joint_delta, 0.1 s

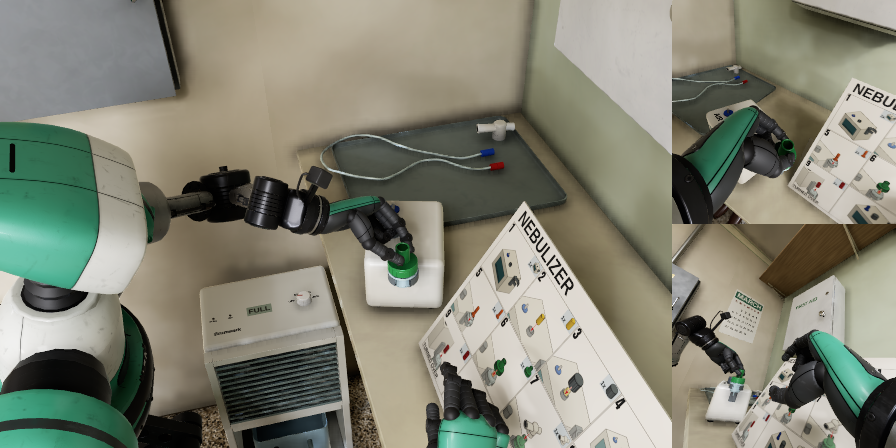R joints 33 38 -2 100 140 -61 -53, 517 -164 192, 8 96 -26, 31 22 92, 29, tips 15 17 124, 15 77 125, 6 44 74, -10 40 66, -21 39 60. L joints 66 43 -42 136 24 -101 122, 534 112 170, 59 -49 -64, -65 -76 -2, 5, tips 15 -32 124, 17 -60 125, 6 -44 70, -10 -40 62, -21 -40 56. Torso joints 173. Base. Camera 364 -643 867, 8 77 -64, 99 -15 -7

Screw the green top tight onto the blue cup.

R501500499499500500500499t500500500i500500500m500500501r500501500l500500500 L449561552504572626434495t503479493i503522491m500500498r500500499l500500498 B500500500
